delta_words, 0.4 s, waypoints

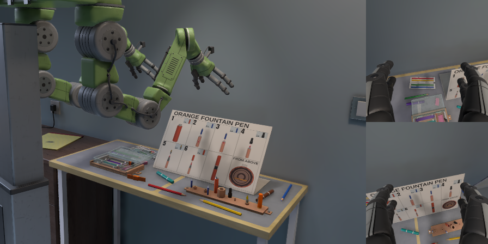R 131 200 1468, 49 70 51, 72 0 -69, 126, tips 18 -74 147, 18 74 147, -18 74 147, -18 -74 147. L -157 200 1740, 49 71 51, 72 0 -69, 126, tips 18 74 147, 18 -74 147, -18 -74 147, -18 74 147. Base. Camera 598, 1 23 97, 100 -4 0

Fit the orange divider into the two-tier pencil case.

R right 1 near 1 tipaway 0t500500500i500500500m500500500r500500500 L right 1 near 1 tipaway 0 B504535494
